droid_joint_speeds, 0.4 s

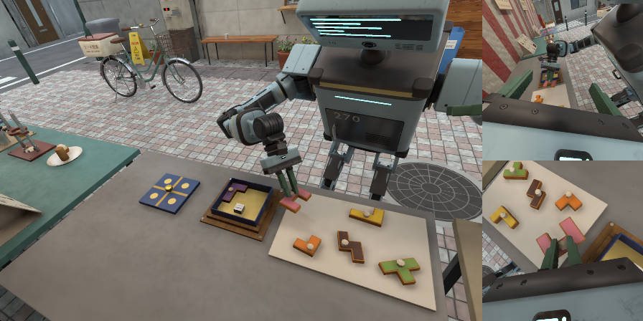R joints 89 40 -53 120 -111 78 9, 505 -85 99, 31 52 -80, 86 -51 0, 17. L joints 53 68 18 131 -39 66 -54, 338 225 347, 11 -97 -23, -90 0 -43, 110. Torso joints 345. Camera 1006 155 651, -61 -51 -61, -57 81 -11

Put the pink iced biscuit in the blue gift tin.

[-0.06, 0.18, 0.02, 0.20, -0.58, 0.21, 1.05, 0.88, -0.01, -0.01, 0.00, 0.00, -0.01, 0.00, 0.00, 0.00, 0.003]
